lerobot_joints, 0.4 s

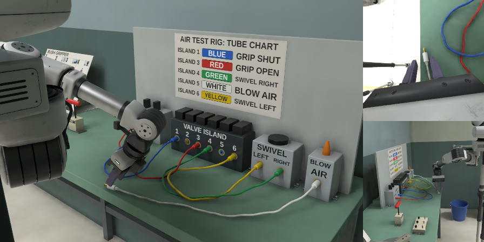R joints -74 108 106 138 97 100 -166, 527 172 44, -14 55 -82, 97 24 -1, 32. Torso joints 611. Base. Camera 16 -583 521, 68 66 -33, 69 -72 -1
{"j1.pos": -73.5, "j2.pos": 107.9, "j3.pos": 106.0, "j4.pos": 137.7, "j5.pos": 97.4, "j6.pos": 100.0, "j7.pos": -165.9, "grip.pos": 29, "t1.pos": 610.6, "forward.pos": 0.0, "left.pos": 0.0, "turn_left.pos": 0.0}

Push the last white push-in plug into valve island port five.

{"j1.pos": -73.7, "j2.pos": 107.1, "j3.pos": 107.0, "j4.pos": 137.6, "j5.pos": 98.6, "j6.pos": 99.9, "j7.pos": -166.0, "grip.pos": 29, "t1.pos": 611.5, "forward.pos": 0.0, "left.pos": 0.0, "turn_left.pos": 0.0}
